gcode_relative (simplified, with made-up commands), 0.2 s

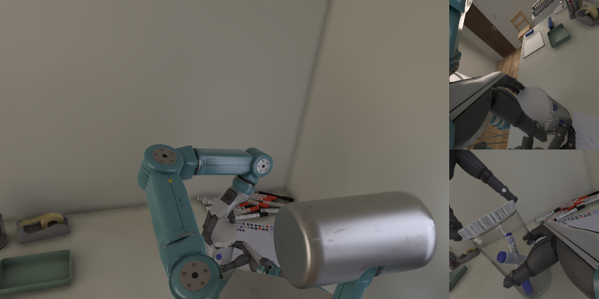R 429 347 79, -41 86 -30, 90 43 -1, 87, tips 16 -5 125, 21 99 126, 5 95 126. L 422 353 188, 0 -1 -100, 96 -27 0, 90, tips 17 11 124, 22 -94 126, 4 -94 125. Camera -356 25 994, 77 34 -54, 46 -88 11

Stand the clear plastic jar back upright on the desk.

T1 G91 G1 X0.0 Y0.0 Z0.0 A0.0 B0.0 C0.0 S73.9
T1 M100 (thumb) 1.5 -23.2 0.9
T1 M100 (index) 0.5 11.4 -2.0
T1 M100 (middle) 0.8 6.6 0.4
T2 G91 G1 X-0.5 Y-0.5 Z0.0 A0.3 B0.0 C5.1 S74.6
T2 M100 (thumb) -1.3 0.3 -0.1
T2 M100 (middle) 0.2 0.1 1.0
